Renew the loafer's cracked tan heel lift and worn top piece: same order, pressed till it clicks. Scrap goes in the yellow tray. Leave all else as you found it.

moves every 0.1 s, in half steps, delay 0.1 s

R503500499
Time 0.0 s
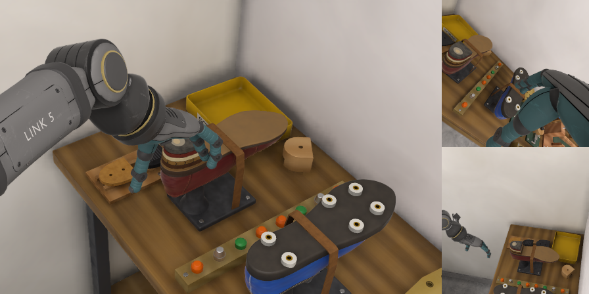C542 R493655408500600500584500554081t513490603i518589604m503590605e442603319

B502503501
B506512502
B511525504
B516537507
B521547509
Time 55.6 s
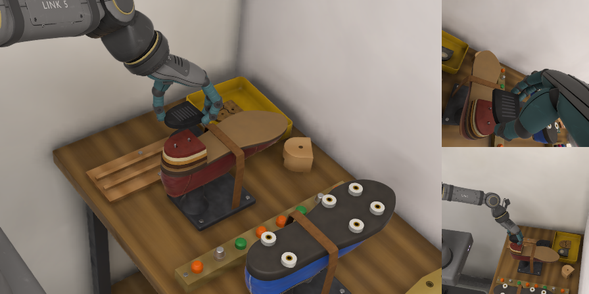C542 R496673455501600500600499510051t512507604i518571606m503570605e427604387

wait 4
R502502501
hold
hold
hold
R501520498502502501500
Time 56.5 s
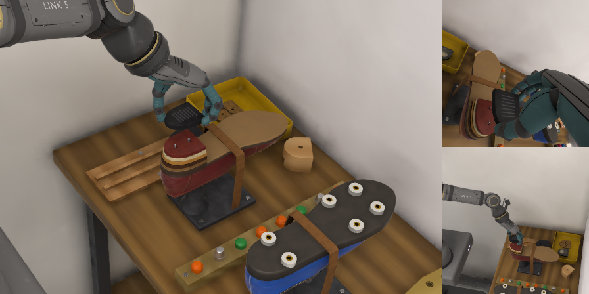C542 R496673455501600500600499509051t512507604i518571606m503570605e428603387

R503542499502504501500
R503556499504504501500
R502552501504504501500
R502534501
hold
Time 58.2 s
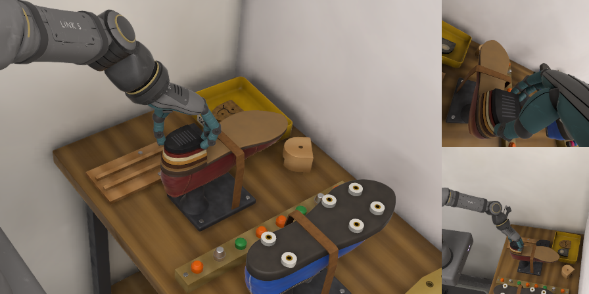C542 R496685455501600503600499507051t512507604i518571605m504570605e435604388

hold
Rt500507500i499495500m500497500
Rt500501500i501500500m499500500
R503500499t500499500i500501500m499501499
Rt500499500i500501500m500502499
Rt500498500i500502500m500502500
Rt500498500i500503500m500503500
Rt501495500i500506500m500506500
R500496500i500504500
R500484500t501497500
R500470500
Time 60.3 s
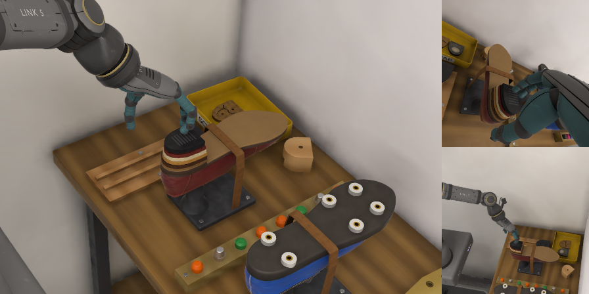C542 R485681457501600502600499507065t513501604i518578605m503578605e426604387

hold
hold
hold
R503508499
R503516499
R503522499
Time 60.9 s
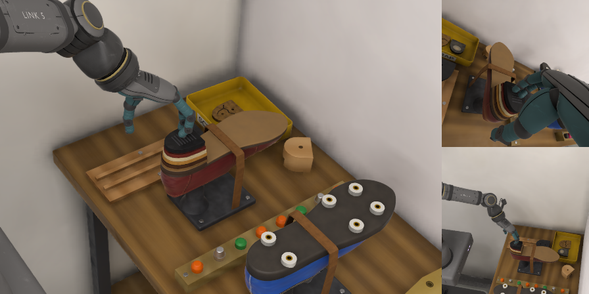C542 R485682457501600503600499507065t513501604i518578605m503578605e427604387

R503522499
R501526498m501500501
R501532498m501500502
Ri499500500
R503530499m501500503
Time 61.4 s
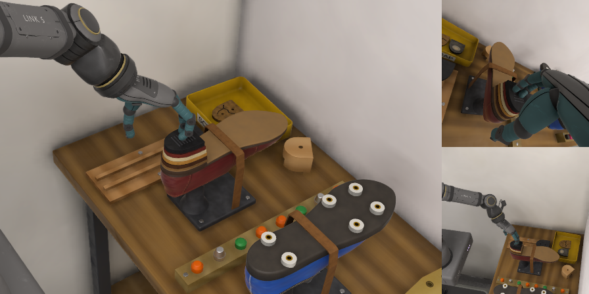C542 R485684457504600503600495507065t513501604i518578605m503578603e428603388

R503530499
hold
hold
R504510498t500498500i499502501m502502504
R502488497t500493500i499508500m502509504
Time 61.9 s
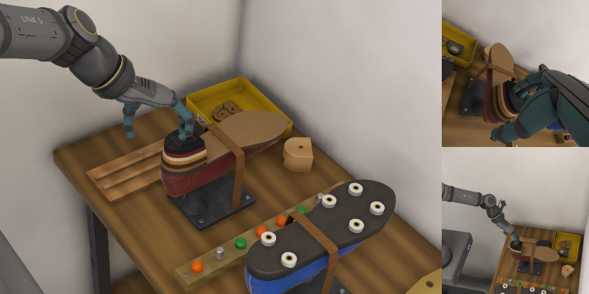C542 R485684457506600503600494507065t513501604i518578605m503578604e428604388

R498456492t500489499i499513498m502516503
R492426483i500509498m501519500
R479410467m499507498
R470416455i501500500m499499498
R470438455m499496499
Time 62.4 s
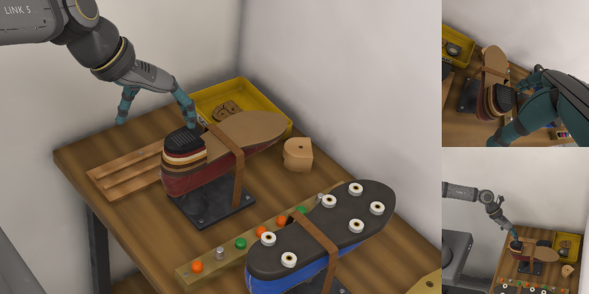C542 R483671453501600503600499506081t513490603i517590604m504593606e413606383

R477456463
R489478478
R497490491
hold
hold
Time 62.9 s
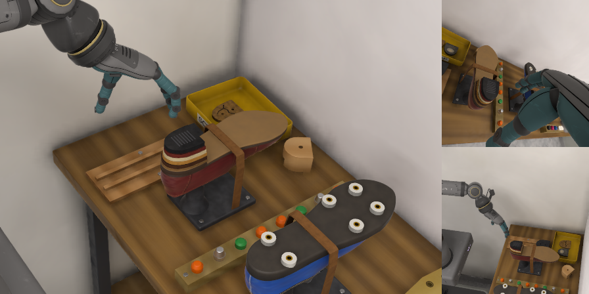C542 R479664447501600503600499507081t513489603i518589604m504590605e407608378

hold
hold
hold
hold
hold
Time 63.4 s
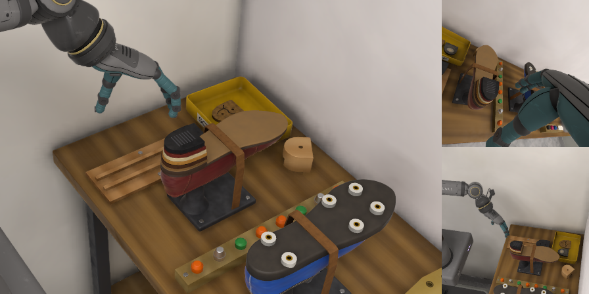C542 R479664447501600503600499507081t513490603i518589604m504590605e407608378

hold
hold
hold
hold
hold
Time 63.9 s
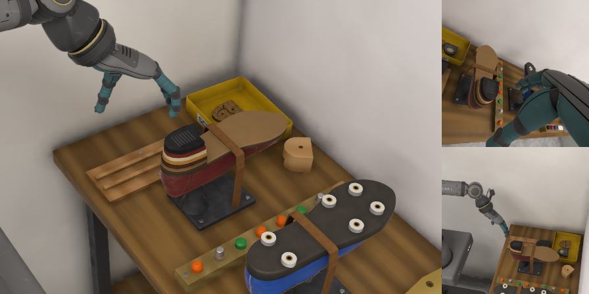C542 R479664447501600502600499507081t513490603i518589604m504590605e407608378

done
